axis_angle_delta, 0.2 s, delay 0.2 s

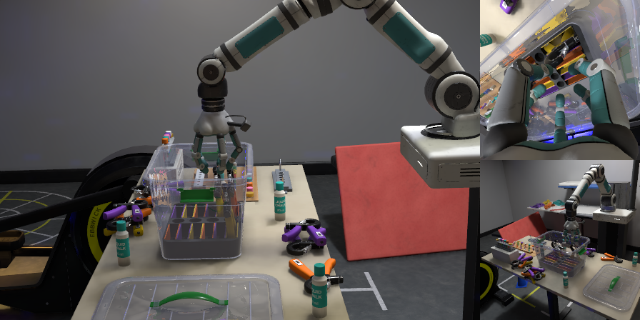R 661 -28 228, 0 -3 -100, 100 6 0, 50, tips 0 -32 146, 33 -10 146, 20 27 147, -20 28 147, -32 -11 146. Base. Camera 569 1751 718, 2 -97 -26, -100 -1 -3

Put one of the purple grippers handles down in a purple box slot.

position: -6.6 -1.8 3.7; rotation: 0.02 -0.02 -1.00 26.8; gripper: 5.2; thumb: 0.0 -0.2 0.0; index: 0.0 0.0 0.0; middle: 0.0 0.1 0.1; ring: 0.0 0.0 0.0; little: 0.0 0.0 0.0
base: 0.0 0.0 0.0
